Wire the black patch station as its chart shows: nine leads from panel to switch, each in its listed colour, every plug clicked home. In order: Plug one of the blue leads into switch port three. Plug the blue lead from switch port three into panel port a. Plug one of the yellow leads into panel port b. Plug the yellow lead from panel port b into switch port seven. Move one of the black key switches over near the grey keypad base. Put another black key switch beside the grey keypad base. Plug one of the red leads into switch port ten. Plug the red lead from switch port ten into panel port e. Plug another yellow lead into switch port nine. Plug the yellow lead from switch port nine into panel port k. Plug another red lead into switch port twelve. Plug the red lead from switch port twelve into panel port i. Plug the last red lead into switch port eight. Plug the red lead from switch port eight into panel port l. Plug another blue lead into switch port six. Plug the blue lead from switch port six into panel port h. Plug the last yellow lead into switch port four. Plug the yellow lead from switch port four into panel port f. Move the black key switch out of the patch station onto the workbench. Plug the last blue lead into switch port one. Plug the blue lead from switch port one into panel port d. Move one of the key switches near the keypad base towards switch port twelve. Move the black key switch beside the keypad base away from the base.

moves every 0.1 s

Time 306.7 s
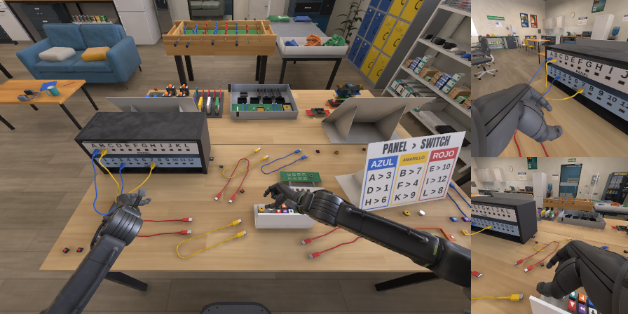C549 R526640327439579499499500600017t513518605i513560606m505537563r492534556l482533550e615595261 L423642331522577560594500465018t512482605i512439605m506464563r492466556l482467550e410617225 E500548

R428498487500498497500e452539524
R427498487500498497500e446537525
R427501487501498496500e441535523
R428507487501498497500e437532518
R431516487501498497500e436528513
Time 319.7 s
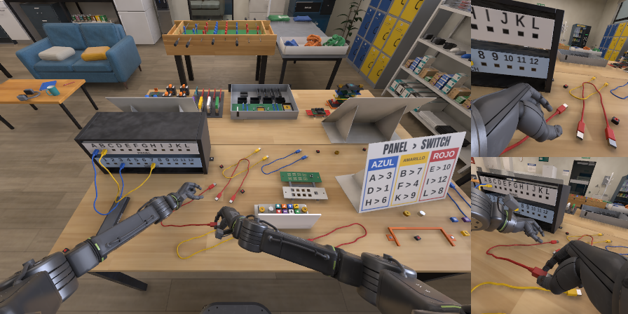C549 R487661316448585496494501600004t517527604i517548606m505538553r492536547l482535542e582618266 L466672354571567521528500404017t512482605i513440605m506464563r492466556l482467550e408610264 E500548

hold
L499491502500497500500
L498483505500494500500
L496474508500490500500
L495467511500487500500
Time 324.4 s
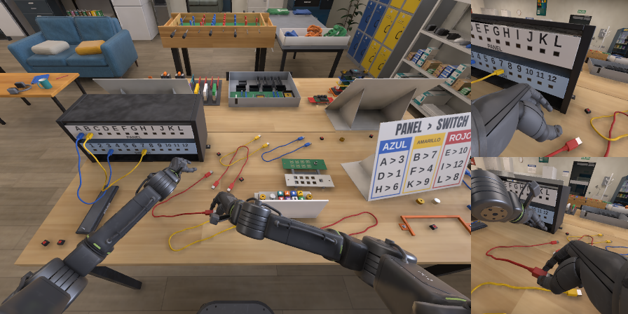C549 R486638317447585496493500600003t517527605i517548606m505538553r492536547l482535542e583614273 L460642366557567548564500423017t512482605i513440605m506464563r492466556l482467550e411613262 E500548

R513492487 L508509492500497500500
R520493480 L511513489500495500500
R523497476 L512514489500495500500
R522503477 L511513489500495500500
R517507482 L509511491500496501500
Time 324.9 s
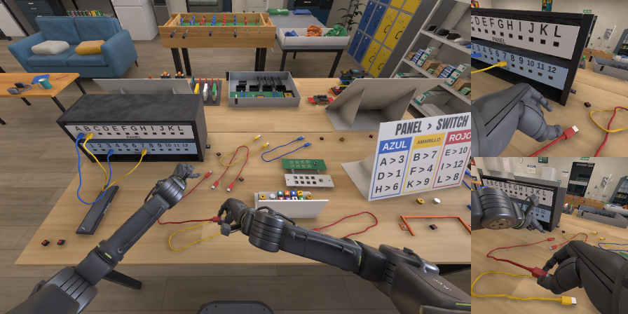C549 R493637309447585497493500600003t517527605i517548606m505538553r492536547l482535542e591613268 L464647362554567551569499427017t512482605i513440605m506464563r492466556l482467550e416618258 E500548

R510507489 L505507494
hold
hold
L500500499
hold
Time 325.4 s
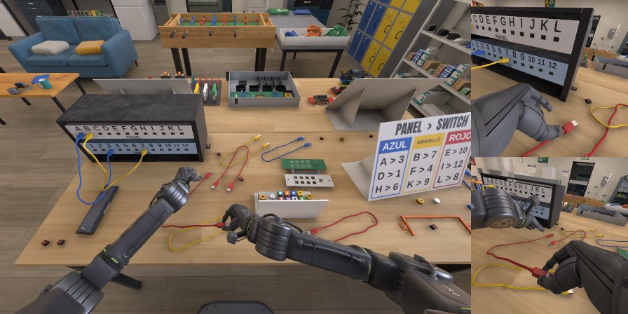C549 R496639307447585496493500600003t517527605i517548606m505538553r492536547l482535542e593613265 L465649361553567552570500429017t512482605i513440605m506464563r492466556l482467550e419619257 E500548

hold
hold
hold
R499500499
hold
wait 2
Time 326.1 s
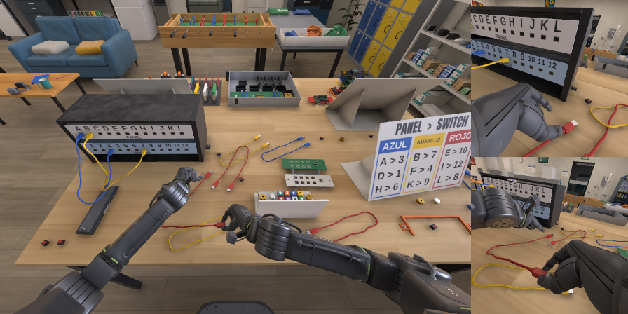C549 R496639307447585496493500600003t517527605i517548606m505538553r492536547l482535542e593613265 L465649361553567552570500429017t512482605i513440605m506464563r492466556l482467550e419619257 E500548

L507506504501494500500
L514513508501488500500
L520519511500484500500e547514509
L521521512500484500500e546510511
L516520509500489500500
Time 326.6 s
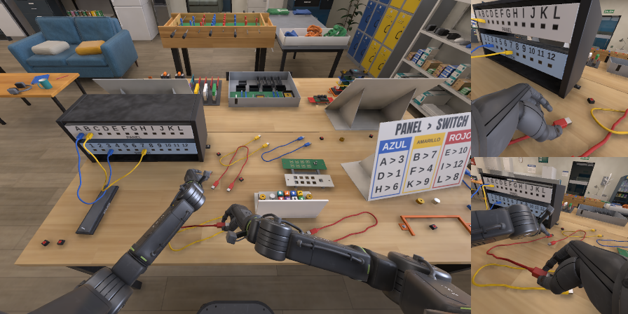C549 R495639307447585496493500600003t517527605i517548606m505538553r492536547l482535542e593613265 L471656366543567561582500442017t512482605i513440605m506464563r492466556l482467550e432623259 E500548

R500499499 L510516505
L503510501500498500500
hold
hold
L500500499t500496500i500502500
Lt500494500i500505500
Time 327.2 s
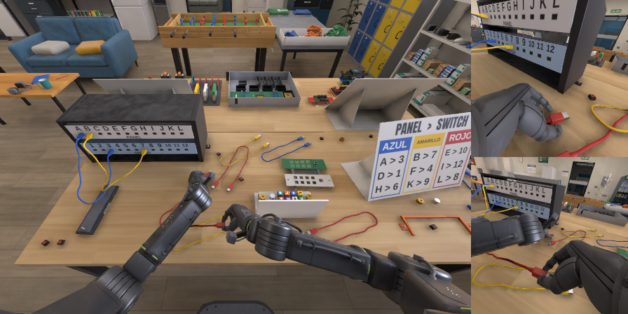C549 R496638307447585496493500600003t517527605i517548606m505538553r492536547l482535542e593613265 L472660367541567562584500445016t512481605i513440605m506464563r492466556l482467550e437624261 E500548

hold
Lt500495500i500505500
Lt500495500i500505500
Lt500495500i500505500
Lt500495500i501505500
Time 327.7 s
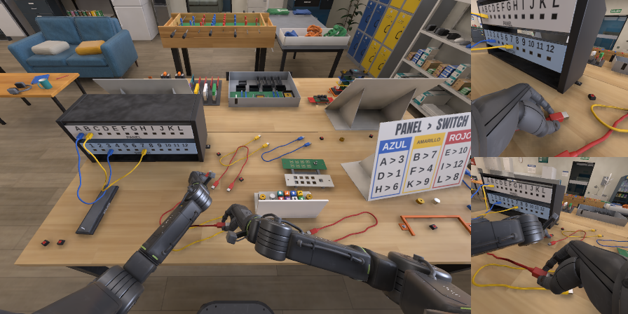C549 R496638307447585496493500600003t517527605i517548606m505538553r492536547l482535542e593613265 L472660367541567562584500445005t513473605i513448606m506464563r492466556l482467550e437624261 E500548

Lt500499500i500503500
Lt501495498i501505498m500500499r500500499
Lt501490496i502509496m500500497r500500498l500500498
Lt501487495i502512495r500500497l501500498
Li502511496m500500497l501500498
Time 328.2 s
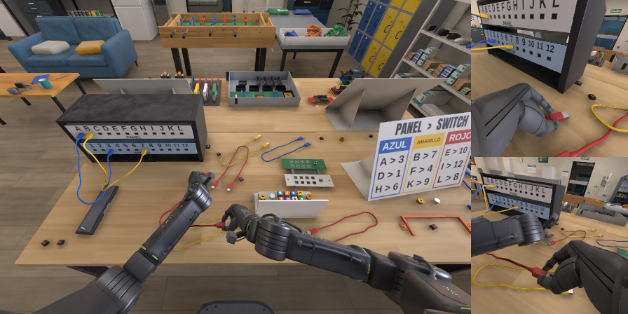C549 R496638307447585496493500600003t517527605i517548606m505538553r492536547l482535542e593613265 L472660367541567562584500445002t513471604i513449605m506463560r492466553l482467548e437624261 E500548

Lm500500497r500500498l501500498
Lr500500498
Lt501489497m500500497r500500498l500500498
hold
Lm500500497r500500498l500500498
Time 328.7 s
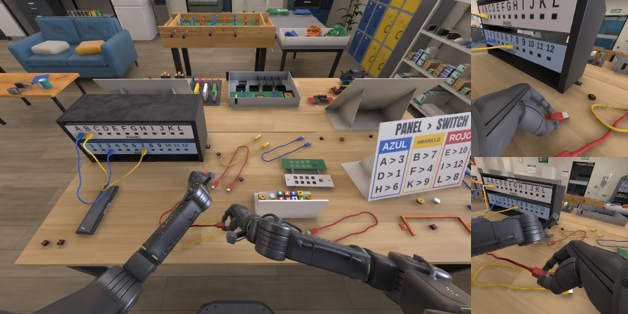C549 R496638307447585496493500600003t517527605i517548606m505538553r492536547l482535542e593613265 L472660367541567562584500445002t513471604i514449605m506463556r492466551l482467546e437624261 E500548

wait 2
Lm500499498r500499498l500499499
L499499499
Rt501517494
hold
L499499499
Lr499499499l500499499
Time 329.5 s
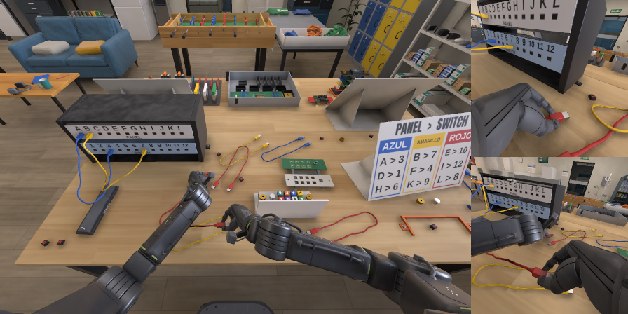C549 R496638307447585496493500600003t516527604i517548606m505538553r492536547l482535542e593613265 L472660367541567562584500445003t513471604i514449605m506462553r492465548l482466543e437624260 E500548

hold
hold
R501491501 L500497499
R502481502500501500500 L500493499
R503468504e501491515 L499488498
R504460505500502500500e500489519 L499483498
